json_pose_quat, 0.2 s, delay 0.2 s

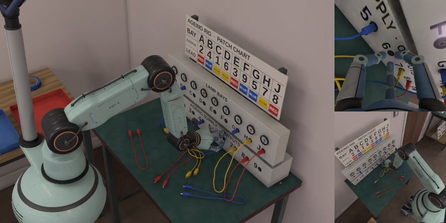R 646 -71 833, 89 0 -46, 24 -86 45, 21, tips 0 -19 146, 16 10 147, -16 10 146. Base. Camera -317 -1074 2090, 44 64 -63, 82 -57 0
{"arm": {"position": [0.646, -0.071, 0.833], "rotation": [0.135, 0.824, 0.225, 0.502], "gripper": 0.021, "thumb": [0.000, -0.019, 0.146], "index": [0.016, 0.010, 0.147], "middle": [-0.016, 0.010, 0.146]}, "base": [0.000, 0.000, 0.000]}

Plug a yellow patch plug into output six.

{"arm": {"position": [0.638, -0.071, 0.836], "gripper": 0.022, "index": [0.016, 0.009, 0.147], "middle": [-0.016, 0.009, 0.146]}}
